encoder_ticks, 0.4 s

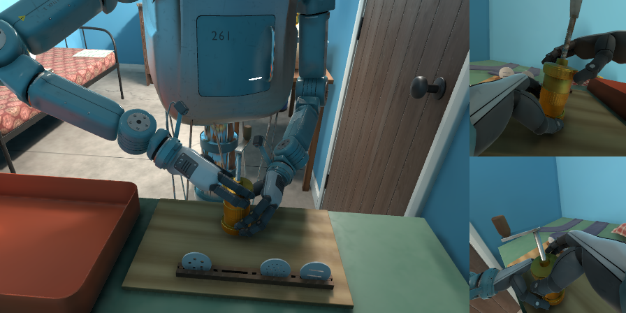R joints 50 59 -90 114 164 12 -45, 397 -94 114, -7 79 -61, 99 11 3, 68, tips 15 5 124, 21 88 125, 4 88 125. L joints 8 9 -43 84 58 -11 8, 395 -90 28, 3 -85 -53, -98 9 -20, 54, tips 17 -14 124, 21 -82 125, 4 -85 126. Torso joints 339. Base. Camera 881 -296 490, -80 32 -51, 35 93 3
2615,2714,1027,3348,3913,2181,1535,68,15,5,124,21,88,125,4,88,125,2138,2149,1557,3000,2704,1927,2140,54,17,-14,124,21,-82,125,4,-85,126,339,0,0,2048

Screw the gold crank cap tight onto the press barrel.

2801,2559,953,2995,3743,1568,1606,68,15,5,124,21,88,125,4,88,125,2143,2155,1547,2995,2714,1939,2137,39,17,-47,116,20,-60,121,4,-72,124,340,0,0,2048
